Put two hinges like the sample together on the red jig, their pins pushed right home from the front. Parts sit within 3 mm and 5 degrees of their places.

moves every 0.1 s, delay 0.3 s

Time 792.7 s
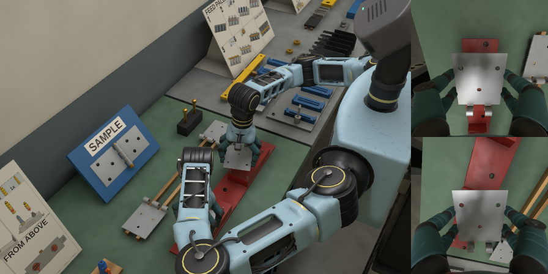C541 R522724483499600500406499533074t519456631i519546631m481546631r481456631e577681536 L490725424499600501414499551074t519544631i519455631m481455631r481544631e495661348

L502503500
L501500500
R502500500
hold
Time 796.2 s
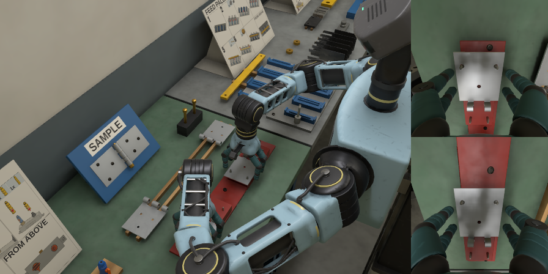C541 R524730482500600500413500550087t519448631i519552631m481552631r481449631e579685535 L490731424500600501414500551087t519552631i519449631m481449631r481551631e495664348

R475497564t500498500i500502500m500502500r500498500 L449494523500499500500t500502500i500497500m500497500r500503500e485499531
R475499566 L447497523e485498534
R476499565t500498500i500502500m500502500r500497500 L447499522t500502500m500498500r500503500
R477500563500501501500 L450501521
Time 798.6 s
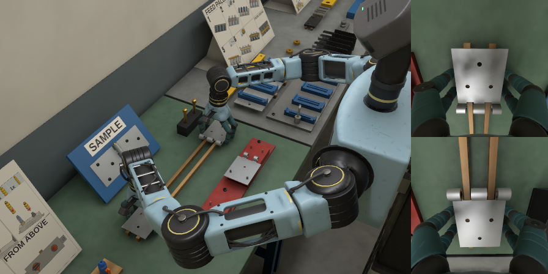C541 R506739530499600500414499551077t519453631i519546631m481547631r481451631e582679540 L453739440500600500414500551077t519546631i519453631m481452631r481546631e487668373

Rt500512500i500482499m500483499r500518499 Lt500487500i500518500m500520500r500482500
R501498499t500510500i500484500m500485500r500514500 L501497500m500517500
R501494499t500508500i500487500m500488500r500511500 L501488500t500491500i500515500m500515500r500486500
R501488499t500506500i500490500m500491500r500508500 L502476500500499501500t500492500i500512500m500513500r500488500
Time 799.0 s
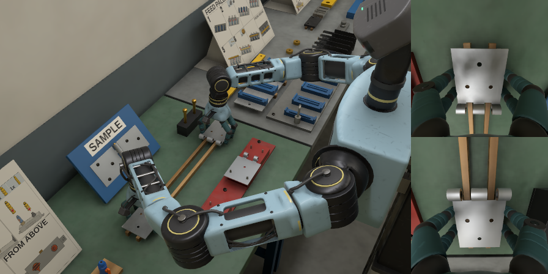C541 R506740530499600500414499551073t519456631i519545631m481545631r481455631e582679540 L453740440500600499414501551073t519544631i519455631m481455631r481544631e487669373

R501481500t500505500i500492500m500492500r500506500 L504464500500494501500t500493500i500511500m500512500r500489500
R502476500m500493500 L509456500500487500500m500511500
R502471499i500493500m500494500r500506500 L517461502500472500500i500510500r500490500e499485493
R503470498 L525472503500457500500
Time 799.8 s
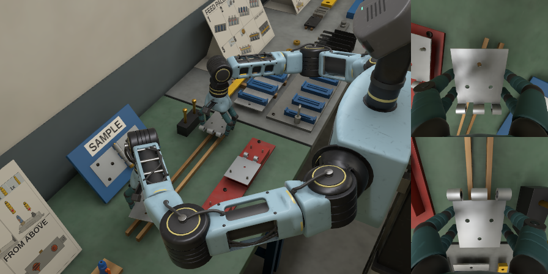C541 R506728529499600500414499550074t519455631i519545631m481545631r481455631e583675542 L460724441499600500401499510073t519544631i519455631m481454631r481544631e487663369

R531494476 L534499504500441500500e501503498
R532497475 L533498504500442500500e501504499
R532499474 L533499504500442500500e500502501
R532500474 L533499504501442499500
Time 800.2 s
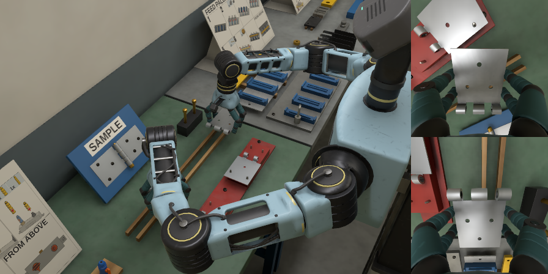C541 R514723523499600501414499551074t519455631i519545631m481545631r481455631e588675545 L471723442499600500417499445073t519544631i519455631m481454631r481544631e488664367

R533500474 L534499504501441500500
R533500475 L534499504501441500500
R531500476e513500504 L533499504500442500500
R528501478 L533499504500442499500
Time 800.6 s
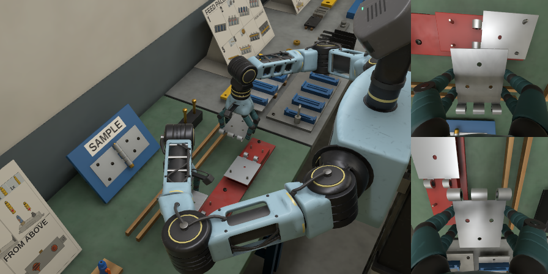C541 R523723515499600501414499550074t519455631i519545631m481545631r481455631e593676546 L480723443499600500462499408073t519544631i519455631m481454631r481544631e488665367

R524503481 L533500504500442499500
R519505485 L533500504501442500500
R514507489 L532503503500444500500
R509509493 L529507503500448500500e501510507
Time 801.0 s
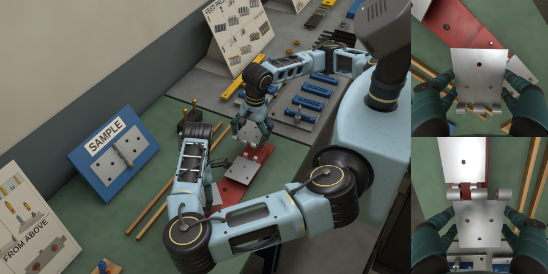C541 R533723507499600501414499550074t519455631i519545631m481545631r481455631e598677547 L491723445499600499528499404073t519544631i519455631m481454631r481544631e488668368

R505510496 L521512502500463500500
R502510498 L512515501500479500500
L505511500
hold
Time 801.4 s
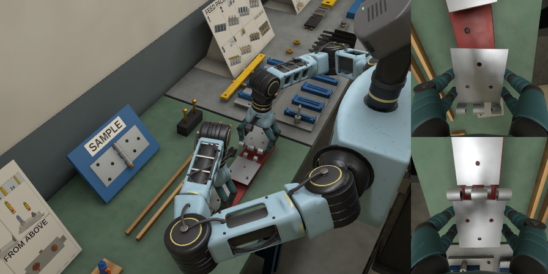C541 R537726504499600500414499551074t519455631i519545631m481545631r481455631e600678547 L501725446500600499580500440073t519544631i519455631m481454631r481544631e489671371

R501500499
hold
L501499499
hold
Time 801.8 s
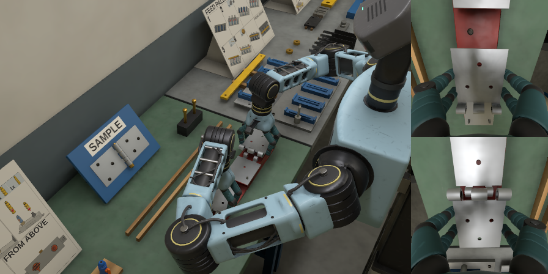C541 R537728504500600500414500551074t519455631i519545631m481545631r481455631e600679547 L503728446500600499586500450073t519544631i519455631m481454631r481544631e489674372

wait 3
R500498499
hold
hold
L501499499
hold
hold
R502503500 L502502499501500500500
R503506500499500501500 L502505498
R503506500
R503503500 L502502499
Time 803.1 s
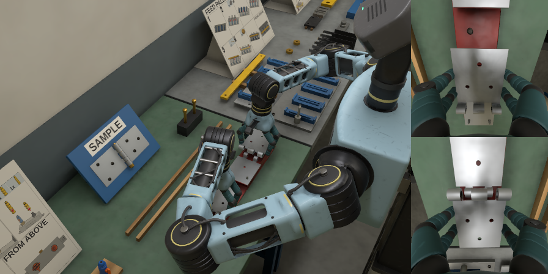C541 R537728504499600500414499551074t519455631i519545631m481545631r481455631e600679547 L503729446500600499586500449073t519544631i519455631m481454631r481544631e489674371

hold
hold
hold
hold
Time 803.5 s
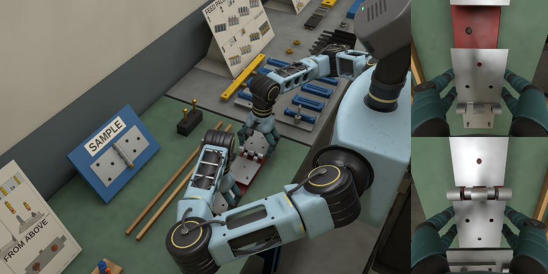C541 R537730504499600499414499550074t519455631i519545631m481545631r481455631e601679547 L503730446500600500586500450073t519544631i519455631m481454631r481544631e489674371

R500500499 L500500499
R500502499501501500500 L500502500500500501500
R500504499 L500504500
R501506500 L501506500
R501507500 L501506499
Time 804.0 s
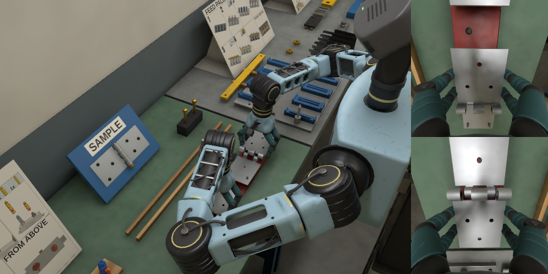C541 R537730504499600499414499551074t519455631i519545631m481545631r481455631e602679547 L503730446500600500586500449073t519544631i519455631m481454631r481544631e489674371

R501507499 L501507499
R501507499 L501507499
R501506499 L501507499
R501504500
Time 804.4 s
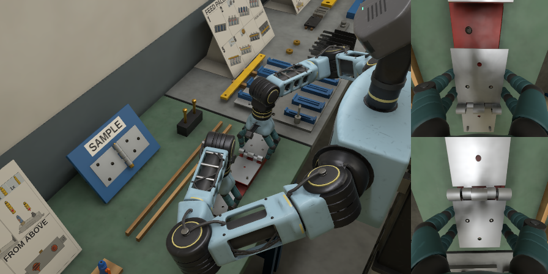C541 R537733504499600500414499551074t519455631i519545631m481545631r481455631e601680547 L503733446499600500586500449073t519544631i519455631m481454631r481544631e490675371

hold
hold
R501499499
hold
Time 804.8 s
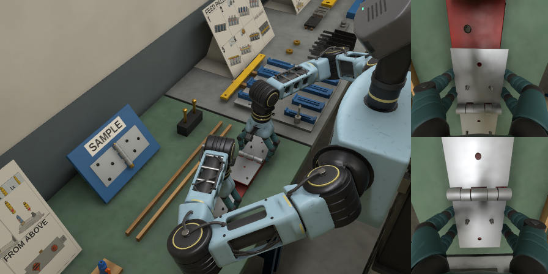C541 R537735504499600500414499551074t519455631i519545631m481545631r481455631e602681546 L503735446499600500586501449073t519544631i519455631m481454631r481544631e490676371

Ri500493500r500505500
R501500499t500502500i500496500m500497500r500503500 L501500500t500497500i500506500m500505500r500495500
Rt500501500i500499500m500499500r500501500 Lt500501500i500500501m500501500r500499500
Rt500498500i500502500m500502500r500498500 Lt500502500i500498500m500498500r500502500
Rt500496500i500504500m500504500r500496500 Lt500504500i500496500m500496500r500504500
Rt500493500i500506500m500506500r500494500 Lt500506500i500495500m500495500r500506500
Rt500495500m500504500r500496500 Li500495500
Rt500498500i500502500 Li500498500m500498500
hold
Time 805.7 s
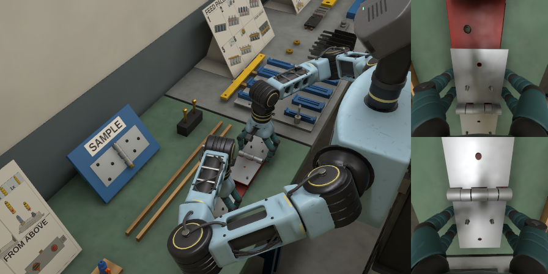C541 R537735504499600500414499551078t519453631i519548631m481548631r481453631e602681546 L503735446499600500586501450078t519547631i519452632m481452631r481546631e490676371

R501490500 L500491499
R501474500 L500475499
R497458503500503502500t500504501i500496501m500496501r500503501 L499460502501498501500t500497500i500503500m500503500r500497500
R492451508502510506500t500508501i500490501m500490501r500509501 L498452507504494503500t500496500i500504500m500506500r500495500
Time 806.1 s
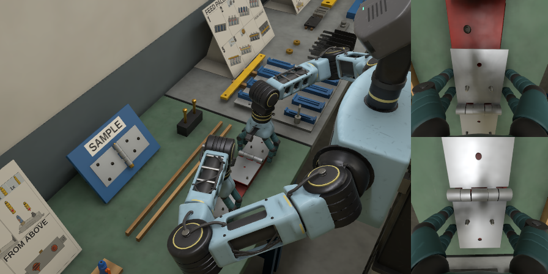C541 R537735504499600500414499551087t519449631i519551631m481551631r481449631e602681546 L503735446499600500586501449087t519551631i519449632m481449631r481551631e490676371

R483456518503521513500t500506500i500495500m500495500r500504500 L493454516509485507500t500496500i500503500m500505500r500496500
R472468530505533521500t500504499i500497499m500497499r500502499 L487462528516474511500t500495500i500503500m500505500r500496500
R463480539504542527500t500504500i500497499m500497499r500507499e514492505 L482471539523464514500t500495500i500510500m500505500r500496500e496496511
R459488544502547532500t500505501i500496500m500496500r500504500 L479478545529459514500t500495500m500505500r500496500
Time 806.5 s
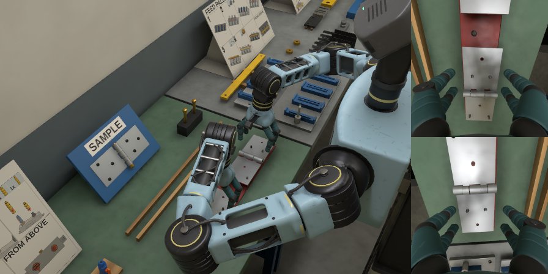C541 R536722505495600501418495556076t519454631i519546632m481546632r481454632e601678548 L503723447497600503588504453081t519548631i519451632m481452631r481548631e489673371

R457492545498548535500t500511500i500488500m500488500r500512500 L477482548534458512500t500488500i500510499m500512500r500489500
R458493545495546538500t500503500i500495500m500495500r500503500 L477484548537460510500t500489500i500509499m500511500r500488500
R457494545491544540500t500506499i500490499m500490499r500509499 L477484548540462507500t500488500i500512500m500512500r500489500
R457494545488541542500t500505500i500492500m500495500r500505500 L477485547543464505500t500495500i500505500m500505500r500490500
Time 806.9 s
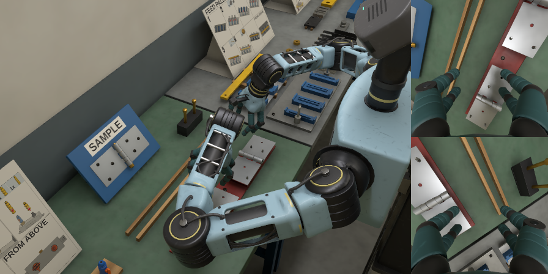C541 R521715521465592516465472589063t519461632i519540631m481540631r481460631e606675549 L495712463475593526597526502064t519540631i519461631m481459631r481542631e488672376

R457497544486537541500t500512500i500488500m500488500r500512500 L476489547543468503500t500495500i500510500m500505500r500489500
R458502541486530539500t500503500i500497500m500496500r500504500e504520491 L475495545540473502500t500495500i500505500m500505500r500495500e511527515
R460509535489522531500t500506499i500491498m500490498r500510498 L474504541531480501500t500495500i500505500m500505500r500494500e511523517
R463518528493513520500t500505500i500495500m500495500r500505500 L475514534520489501500t500495500i500505500m500505500e509517516
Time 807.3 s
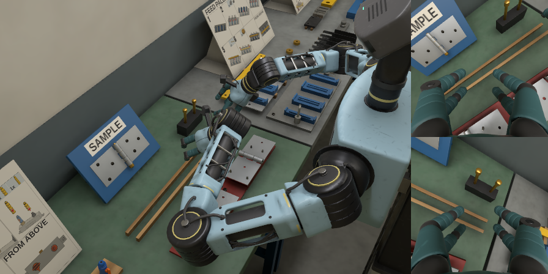C541 R506713536439573530524481595044t519470631i519530631m481531631r481469631e611680548 L486707480454573550583517553044t519530631i519470631m481469631r481529631e490679380

R472519518t500505500 L481518524510495501500m500505500e507512513
R484514509499502504500t500501500i500499500r500501500 L489513512t500496499i500506499m500506499r500494498
R494506502t500505499i500492498m500492498r500509498 Lt500499500i500501500m500502500r500499500
Rt500502500i500497500m500497500r500503500 Lm500501500
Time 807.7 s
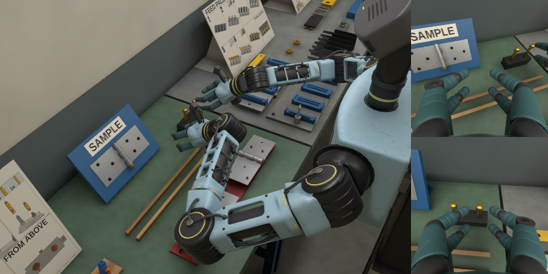C541 R494716547428559536545500589032t519476631i519524630m481524630r481476631e609685545 L479709492444559558573501569032t519524631i519476631m481474631r481524631e493685385

Rt500505499i500493499m500493498r500508498
Rt500498501i500503501m500503501r500497501 Lr500501500
Ri500504501r500496501
hold
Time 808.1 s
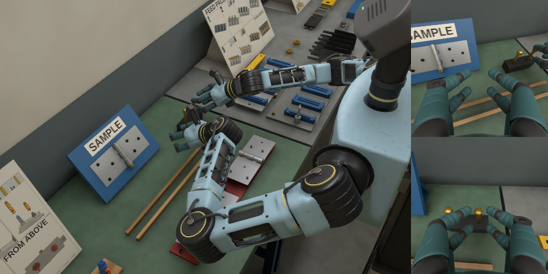C541 R491719548427557537545501589024t519479630i519519630m481519630r481481630e607687544 L477711494443557559572500569028t519522631i519478631m481477631r481522631e494686386

L500500499
L500500499
hold
L500500499
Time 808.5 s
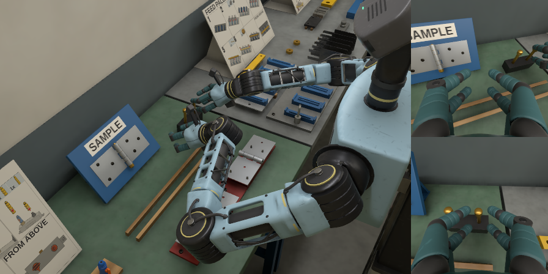C541 R491719548427557537545501589028t519477631i519522631m481522631r481478631e607687544 L477711494443557559572500569029t519523631i519478631m481477631r481523631e494686386

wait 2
R492505502t500503499i500497499m500497499r500503499
R485511505501501500500t500505498i500493498m500493498r500507498
R481513507t500501500i500499500m500499500r500502500
R484512506t500503499i500495499m500495499r500505499
R491507503t500499501i500501501m500500501r500500501
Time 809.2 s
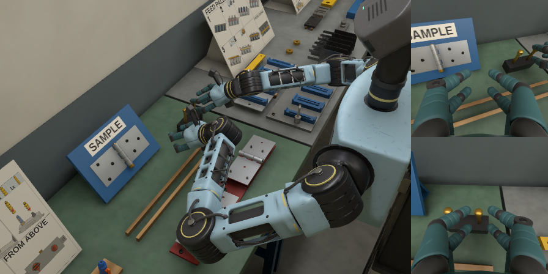C541 R490720549427557537545501589026t519479631i519521630m481521630r481479631e606687544 L477711494443557559572500569029t519523631i519478631m481477631r481523631e494686386

R497503501t500503499i500495499m500495499r500505499
Rt500500501i500500501m500500501r500500501
Rt500503499i500495499m500496499r500505499
Rt500503501i500498501m500498501r500503501
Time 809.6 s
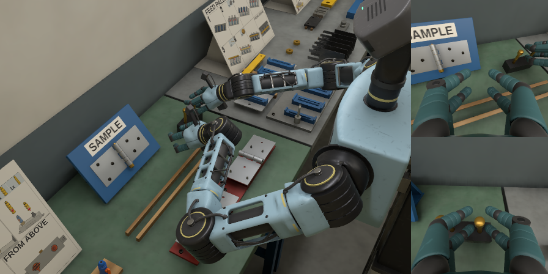C541 R485723551427557538546500589021t519481630i519518630m481517630r481483630e601689541 L476711494443557559572500569029t519523631i519478631m481477631r481523631e494686386

Ri500497501m500497501
Rt500503501i500498501m500498501r500503501
Rt500505500i500496500m500496500r500504500
Rt500505500i500496500m500496500r500504500
